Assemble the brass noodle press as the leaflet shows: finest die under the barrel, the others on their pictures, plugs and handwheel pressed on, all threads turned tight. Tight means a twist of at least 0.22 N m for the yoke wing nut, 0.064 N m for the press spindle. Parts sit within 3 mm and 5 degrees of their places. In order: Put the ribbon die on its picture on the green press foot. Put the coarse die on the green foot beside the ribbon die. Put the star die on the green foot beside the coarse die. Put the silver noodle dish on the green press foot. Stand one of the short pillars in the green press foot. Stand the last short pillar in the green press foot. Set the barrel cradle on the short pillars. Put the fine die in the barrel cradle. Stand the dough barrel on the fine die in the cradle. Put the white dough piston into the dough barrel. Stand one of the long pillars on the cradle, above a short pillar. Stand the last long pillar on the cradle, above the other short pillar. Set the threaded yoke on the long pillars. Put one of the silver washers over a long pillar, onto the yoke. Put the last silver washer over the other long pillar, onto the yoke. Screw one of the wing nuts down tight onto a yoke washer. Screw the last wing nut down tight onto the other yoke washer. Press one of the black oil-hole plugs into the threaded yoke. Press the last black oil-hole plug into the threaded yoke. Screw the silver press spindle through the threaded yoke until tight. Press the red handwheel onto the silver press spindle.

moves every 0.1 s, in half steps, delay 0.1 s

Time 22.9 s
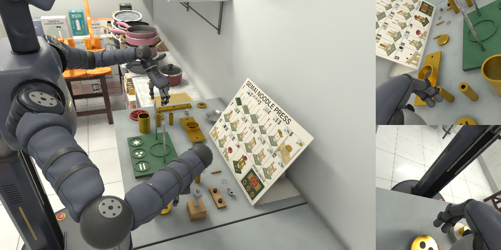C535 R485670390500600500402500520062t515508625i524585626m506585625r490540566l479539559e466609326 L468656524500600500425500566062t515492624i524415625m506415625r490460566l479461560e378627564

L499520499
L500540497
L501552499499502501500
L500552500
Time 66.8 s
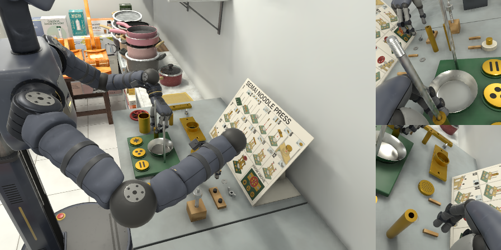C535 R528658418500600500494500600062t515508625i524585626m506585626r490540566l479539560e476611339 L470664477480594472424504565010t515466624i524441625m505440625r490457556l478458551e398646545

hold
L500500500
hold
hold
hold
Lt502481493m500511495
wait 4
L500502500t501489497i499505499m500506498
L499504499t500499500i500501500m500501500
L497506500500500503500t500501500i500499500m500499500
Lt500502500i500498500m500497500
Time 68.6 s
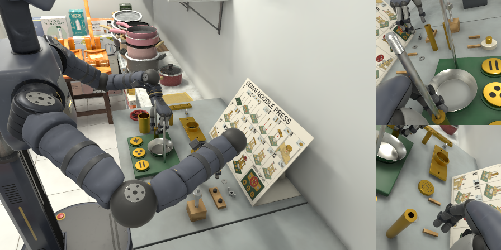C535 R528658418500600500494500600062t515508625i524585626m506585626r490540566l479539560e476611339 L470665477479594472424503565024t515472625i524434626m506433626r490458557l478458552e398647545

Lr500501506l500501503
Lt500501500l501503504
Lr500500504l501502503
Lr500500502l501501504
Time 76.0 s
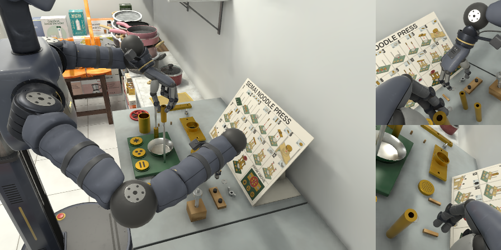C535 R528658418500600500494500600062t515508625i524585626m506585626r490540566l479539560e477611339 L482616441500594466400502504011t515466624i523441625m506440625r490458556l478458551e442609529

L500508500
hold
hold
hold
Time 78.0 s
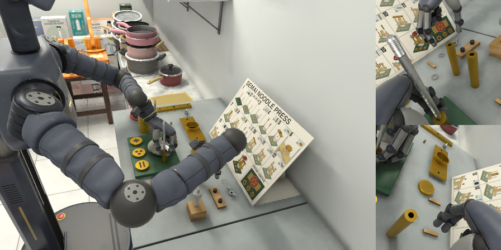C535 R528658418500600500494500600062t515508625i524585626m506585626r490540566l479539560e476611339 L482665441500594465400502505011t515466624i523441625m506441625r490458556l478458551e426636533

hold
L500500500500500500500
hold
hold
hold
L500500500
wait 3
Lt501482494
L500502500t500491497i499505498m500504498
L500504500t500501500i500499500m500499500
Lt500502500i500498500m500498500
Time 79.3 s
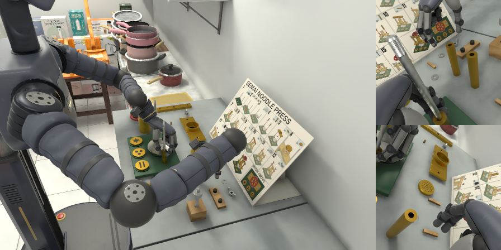C535 R528658418500600500494500600062t515508625i524585626m506585626r490540566l479539560e476611339 L482665441500594465400502505012t515467624i523441625m506440625r490458556l478458551e426636533

L500504500t500503500i500497500m500497500
Lt500503500i500497500m500496500
L500500500499500501500t500508500i500492500m500491500r500501502l500501502
Lt500515500i500484500m500484500r500503503l500501503
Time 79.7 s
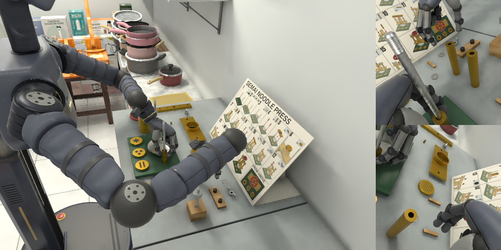C535 R528658418500600500494500600062t515508625i524585626m506585626r490540566l479539560e476611339 L482665441500594465400502505019t515471624i524437625m506436625r490458556l478458551e425636533

Lt500521500i500478500m500479500r500502506l501502506
Lt500520500i500479500m501480500l500501504
Lr500500503l500500503
Lr500500502l500500502
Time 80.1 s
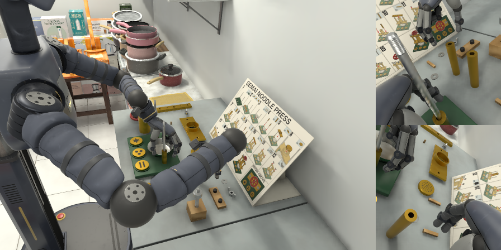C535 R528658418500600500494500600062t515508625i524585626m506585626r490540566l479539560e476611339 L482665441500594465400502505066t515493625i524412626m506412625r490460562l478460556e425636533

Li500499500r500500502
Lr500500502
Lr500500502l501500501
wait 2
L499484499l500501501
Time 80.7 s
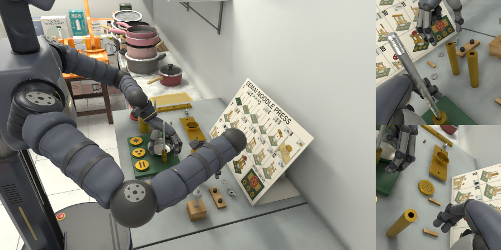C535 R528658418500600500494500600062t515508625i524585626m506585626r490540566l479539560e476611339 L482665441500594465400502505073t515497624i524409625m507409625r490460566l479460559e425636533

L499460499
L503430505506500500500
L508406515508500500500
L521424546513500501500
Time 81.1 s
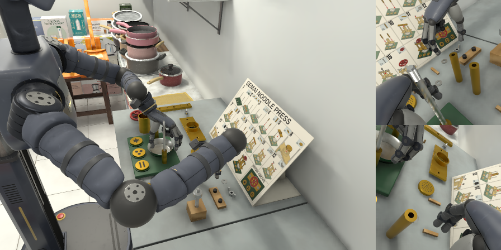C535 R528658418500600500494500600062t515508625i524585626m506585626r490540566l479539560e476611339 L483654442500594467400502505073t515497624i524409625m507409625r490460566l479461560e428633533

L538470583516500501500e497450545
L551504611518500500500
L553514618518502500500
L553516618517502499500
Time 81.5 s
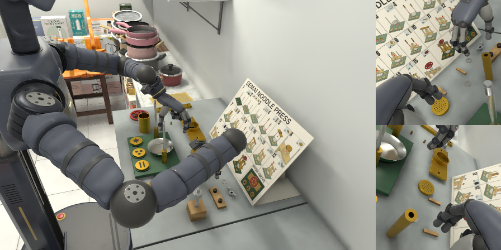C535 R528658418500600500494500600062t515508625i524585626m506585626r490540566l479539560e476611339 L491649461499598479400501506073t515497624i524409625m507409625r490460566l479461560e429623540

L553516615517500499500
L554516613518500498500
L553516612518500498500
L545528597516500501500
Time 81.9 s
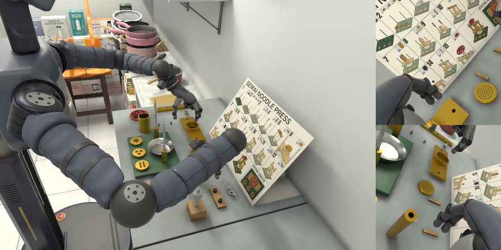C535 R528658418500600500494500600062t515508625i524585626m506585626r490540566l479539560e476611339 L501652483500599490400501506073t515497624i524409625m507409625r490460566l479461560e423618549

L532544572513500501500e489498509
L519554541508500500500e492508503
L507554517505500497500
L500538503
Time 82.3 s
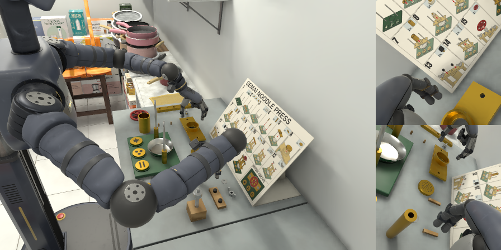C535 R528659418500600500494500600062t515508625i524585626m506585626r490540566l479539560e476611339 L509662500500600499400500507073t515497624i524409625m507409625r490460566l479461560e420618551

L499516499
hold
hold
L500504500
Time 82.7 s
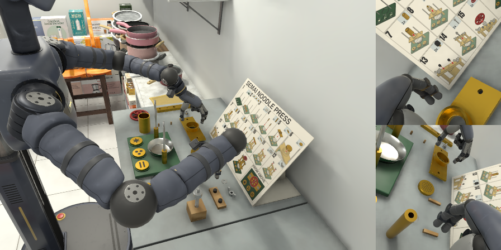C535 R528658418500600500494500600062t515508625i524585626m506585626r490540566l479539560e476611339 L509665500501600500400501507073t515497624i524409625m507409625r490460566l479461560e419620551

L500518500500500503500
L501532499
L501536499
L501532499
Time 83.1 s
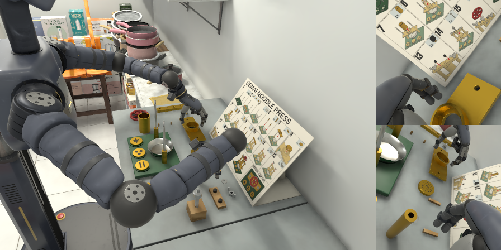C535 R528658418500600500494500600062t515508625i524585626m506585626r490540566l479539560e477611339 L509670500499600500400499507073t515497624i524409625m507409625r490460566l479461560e420622550

L500520500
hold
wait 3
Lt500495500i500505500m500505500
hold
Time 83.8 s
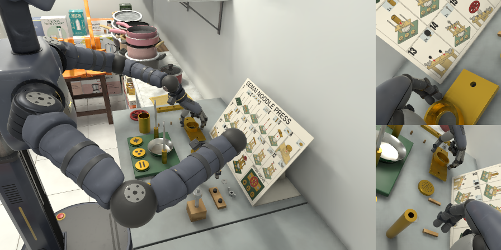C535 R528658418500600500494500600062t515508625i524585626m506585626r490540566l479539560e477611339 L509674500499600500400499507073t515497624i524409625m507409625r490460566l479461560e419624549

Lt500495500i500505500m500505500
Lt500496500i500505500m500505500
Lt500496500i500505500m500505500
Lt500496500i500505500m500505500
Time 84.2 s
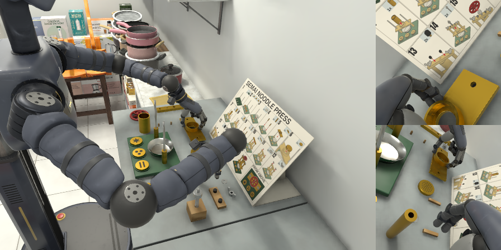C535 R528658418500600500494500600062t515508625i524585626m506585626r490540566l479539560e477611339 L509673500499600500400499507061t515491624i524416625m507415625r490460566l479461560e419624549

Lt500501500i500501500m500501500
Lt501483499i499508500m500507499r500500499l500500499
Lt502465493i499516498m499516496r500500497l501500497
Lt504452485i498523495m499522493
L500486500i498523495r500500497l501499497
L500460500t504453485i498526495m500524493r500500497l501500497
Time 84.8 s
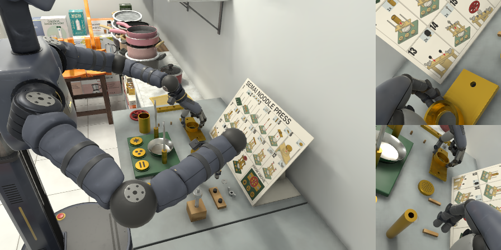C535 R528658418500600500494500600062t515508625i524585626m506585626r490540566l479539560e477611339 L509673500499600500400499507054t515488624i524419626m506419625r490460563l479461557e419624549

L501420499r500500497l500500498
L498386496t504453484i498526494r500500497l500500498e512448514
L488366484e516440512
L473366465i497525494r500499498l500499498e519442506
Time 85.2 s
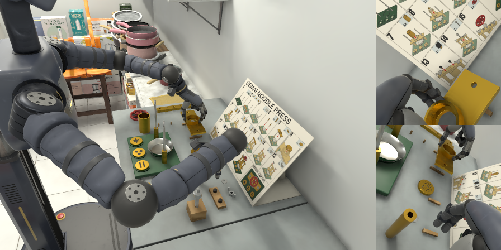C535 R529658418500600500494500600062t515508625i524585626m506585626r490540566l479539560e477611339 L509660499499600500400499507054t515488625i525420626m507419625r491460560l479461554e421618551

L454384443e521454497
L439404424e526460489
L430416413r499499498l500499499e533462481
L429418409e540460474
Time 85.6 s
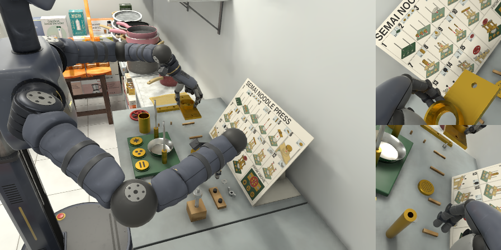C535 R528659418500600500494500600062t515508625i524585626m506585626r490540566l479539560e476610339 L500636489500600500400500507053t514488625i525420626m507419625r491460558l479460552e425608550

L429418409e547458459
L429418409t505453484r500498499l500499499e550450453
L433434416
L441460425e541460448
